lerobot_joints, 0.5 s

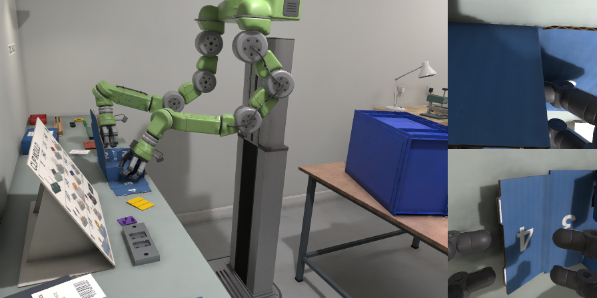R joints 11 5 37 63 75 -140 -44, 526 -193 32, -3 35 -93, -6 93 36, 49, tips 19 -32 131, 18 32 130, -18 32 131, -18 -32 131. L joints -18 -43 68 70 5 -71 -44, 512 118 16, 59 5 -80, -8 100 0, 0, tips 19 7 129, 18 -5 129, -18 -7 129, -18 8 129. Torso joints 825. Base. Camera 683 1350 505, -40 -87 -29, -92 40 5
{"right_j1.pos": 10.6, "right_j2.pos": 5.3, "right_j3.pos": 36.9, "right_j4.pos": 62.6, "right_j5.pos": 75.5, "right_j6.pos": -140.2, "right_j7.pos": -43.8, "right_grip.pos": 39, "right_thumb_x.pos": 18.7, "right_thumb_y.pos": -32.3, "right_thumb_z.pos": 130.5, "right_index_x.pos": 18.4, "right_index_y.pos": 32.3, "right_index_z.pos": 130.4, "right_middle_x.pos": -18.4, "right_middle_y.pos": 32.0, "right_middle_z.pos": 130.7, "right_ring_x.pos": -18.4, "right_ring_y.pos": -32.1, "right_ring_z.pos": 130.6, "left_j1.pos": -17.8, "left_j2.pos": -42.8, "left_j3.pos": 67.6, "left_j4.pos": 69.6, "left_j5.pos": 4.9, "left_j6.pos": -71.5, "left_j7.pos": -44.3, "left_grip.pos": 0, "left_thumb_x.pos": 19.1, "left_thumb_y.pos": 7.4, "left_thumb_z.pos": 129.4, "left_index_x.pos": 18.4, "left_index_y.pos": -5.2, "left_index_z.pos": 129.4, "left_middle_x.pos": -18.4, "left_middle_y.pos": -7.1, "left_middle_z.pos": 129.2, "left_ring_x.pos": -18.4, "left_ring_y.pos": 7.8, "left_ring_z.pos": 129.0, "t1.pos": 825.4, "forward.pos": 0.0, "left.pos": 0.0, "turn_left.pos": 0.0}

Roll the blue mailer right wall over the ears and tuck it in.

{"right_j1.pos": 7.9, "right_j2.pos": 4.0, "right_j3.pos": 36.0, "right_j4.pos": 63.1, "right_j5.pos": 76.5, "right_j6.pos": -135.9, "right_j7.pos": -43.9, "right_grip.pos": 38, "right_thumb_x.pos": 17.9, "right_thumb_y.pos": -31.9, "right_thumb_z.pos": 130.6, "right_index_x.pos": 18.4, "right_index_y.pos": 32.1, "right_index_z.pos": 130.8, "right_middle_x.pos": -18.4, "right_middle_y.pos": 32.6, "right_middle_z.pos": 130.8, "right_ring_x.pos": -18.4, "right_ring_y.pos": -32.0, "right_ring_z.pos": 131.1, "left_j1.pos": -17.8, "left_j2.pos": -42.2, "left_j3.pos": 67.2, "left_j4.pos": 68.7, "left_j5.pos": 5.0, "left_j6.pos": -71.6, "left_j7.pos": -44.6, "left_grip.pos": 0, "left_thumb_x.pos": 18.8, "left_thumb_y.pos": -6.7, "left_thumb_z.pos": 119.6, "left_index_x.pos": 18.4, "left_index_y.pos": 16.5, "left_index_z.pos": 112.8, "left_middle_x.pos": -18.4, "left_middle_y.pos": 17.7, "left_middle_z.pos": 110.1, "left_ring_x.pos": -18.4, "left_ring_y.pos": -16.6, "left_ring_z.pos": 111.2, "t1.pos": 825.0, "forward.pos": -0.1, "left.pos": 0.1, "turn_left.pos": 0.0}
